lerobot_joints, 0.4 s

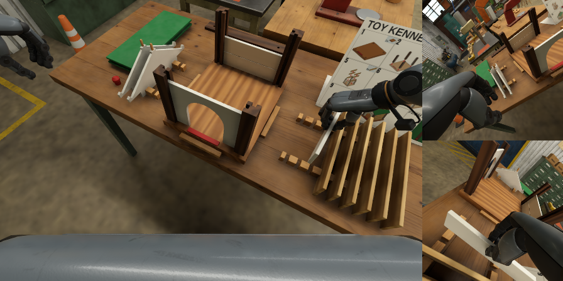R joints 8 103 -27 122 112 -40 -38, 447 -347 125, -5 -9 -99, 55 83 -10, 3, tips 17 36 123, 24 56 125, 6 56 124, -13 56 121. L joints -7 74 28 125 87 -79 3, 476 382 310, 0 0 -100, -91 42 0, 22, tips 17 -27 124, 25 -66 125, 6 -66 124, -14 -66 121. Torso joints 697. Base. Head 0 60. Camera 116 0 614, 50 0 -87, 0 -100 0
{"right_j1.pos": 8.5, "right_j2.pos": 103.4, "right_j3.pos": -26.7, "right_j4.pos": 122.5, "right_j5.pos": 111.7, "right_j6.pos": -40.4, "right_j7.pos": -38.1, "right_grip.pos": 4, "right_thumb_x.pos": 16.5, "right_thumb_y.pos": 36.4, "right_thumb_z.pos": 123.3, "right_index_x.pos": 24.3, "right_index_y.pos": 56.5, "right_index_z.pos": 124.7, "right_middle_x.pos": 5.6, "right_middle_y.pos": 56.2, "right_middle_z.pos": 124.4, "right_ring_x.pos": -13.3, "right_ring_y.pos": 55.5, "right_ring_z.pos": 121.0, "left_j1.pos": -6.8, "left_j2.pos": 74.5, "left_j3.pos": 27.9, "left_j4.pos": 125.4, "left_j5.pos": 86.7, "left_j6.pos": -78.9, "left_j7.pos": 3.4, "left_grip.pos": 23, "left_thumb_x.pos": 16.7, "left_thumb_y.pos": -27.3, "left_thumb_z.pos": 123.7, "left_index_x.pos": 25.3, "left_index_y.pos": -66.3, "left_index_z.pos": 124.6, "left_middle_x.pos": 5.6, "left_middle_y.pos": -65.9, "left_middle_z.pos": 124.4, "left_ring_x.pos": -14.3, "left_ring_y.pos": -66.1, "left_ring_z.pos": 121.1, "t1.pos": 696.5, "forward.pos": 0.0, "left.pos": 0.0, "turn_left.pos": 0.0, "pan.pos": 0.0, "tilt.pos": 60.1}

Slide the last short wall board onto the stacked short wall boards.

{"right_j1.pos": 17.4, "right_j2.pos": 102.2, "right_j3.pos": -23.9, "right_j4.pos": 123.3, "right_j5.pos": 100.0, "right_j6.pos": -43.9, "right_j7.pos": -10.7, "right_grip.pos": 0, "right_thumb_x.pos": 23.6, "right_thumb_y.pos": 77.4, "right_thumb_z.pos": 99.7, "right_index_x.pos": 22.3, "right_index_y.pos": 31.9, "right_index_z.pos": 112.2, "right_middle_x.pos": 5.6, "right_middle_y.pos": 43.4, "right_middle_z.pos": 118.3, "right_ring_x.pos": -12.9, "right_ring_y.pos": 49.7, "right_ring_z.pos": 118.7, "left_j1.pos": -6.9, "left_j2.pos": 74.4, "left_j3.pos": 28.0, "left_j4.pos": 125.4, "left_j5.pos": 86.7, "left_j6.pos": -79.0, "left_j7.pos": 3.4, "left_grip.pos": 23, "left_thumb_x.pos": 16.8, "left_thumb_y.pos": -27.4, "left_thumb_z.pos": 123.7, "left_index_x.pos": 25.7, "left_index_y.pos": -66.2, "left_index_z.pos": 124.6, "left_middle_x.pos": 5.6, "left_middle_y.pos": -66.0, "left_middle_z.pos": 124.5, "left_ring_x.pos": -14.6, "left_ring_y.pos": -66.2, "left_ring_z.pos": 121.1, "t1.pos": 696.4, "forward.pos": 0.0, "left.pos": 0.0, "turn_left.pos": 0.0, "pan.pos": 0.0, "tilt.pos": 60.1}
